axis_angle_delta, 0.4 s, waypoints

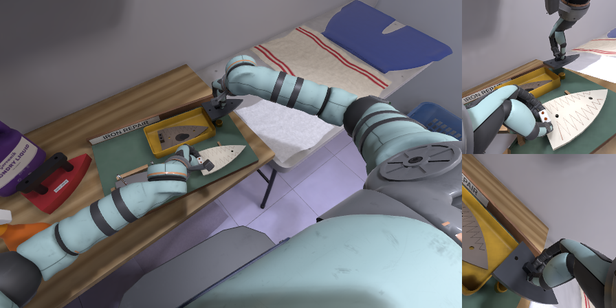R 540 -267 89, 0 0 -100, 100 -2 0, 9, tips 14 27 105, 18 47 106, 3 49 105. L 398 -122 55, -2 -48 -88, -100 3 0, 20, tips 13 -21 104, 17 -54 105, 3 -53 105. Base. Camera 88 -37 620, 43 -27 -86, -49 -87 3

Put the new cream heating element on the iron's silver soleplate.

right position: 0.0 0.0 0.1; gripper: 0.0; thumb: 0.2 1.3 -0.4; index: -0.2 -1.2 -0.4; middle: 0.0 -0.3 -0.1
left position: 0.0 0.0 1.8; rotation: -1.00 -0.05 -0.02 3.6; gripper: 0.5; thumb: 0.2 -2.3 -0.8; index: 0.0 1.5 -0.6; middle: 0.1 0.7 -0.3
base: 0.0 0.0 0.0
